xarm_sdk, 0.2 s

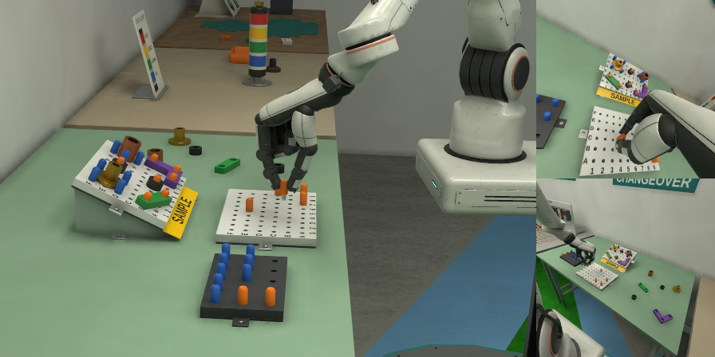R 501 294 102, 0 0 -100, 88 -48 0, 1, tips 21 51 176, 23 81 178, 10 64 89, -15 61 80, -31 59 72. Camera 595 1799 591, -4 -95 -31, -100 3 3
arm.set_servo_cartesian([501.0, 293.5, 102.4, -179.8, -0.2, 61.5])
arm.set_gripper_position(5)
arm.move_thumb(21.1, 50.6, 176.4)
arm.move_index(22.6, 81.2, 178.0)
arm.move_middle(9.7, 64.0, 88.8)
arm.move_ring(-14.7, 61.0, 79.7)
arm.move_little(-31.1, 59.2, 72.3)

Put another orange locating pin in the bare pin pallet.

arm.set_servo_cartesian([490.8, 251.0, 91.7, -180.0, 0.4, 61.3])
arm.set_gripper_position(0)
arm.move_thumb(22.0, 58.6, 174.2)
arm.move_index(23.4, 73.8, 175.7)
arm.move_middle(9.7, 64.0, 88.6)
arm.move_ring(-15.0, 61.5, 79.3)
arm.move_little(-30.1, 58.6, 72.8)
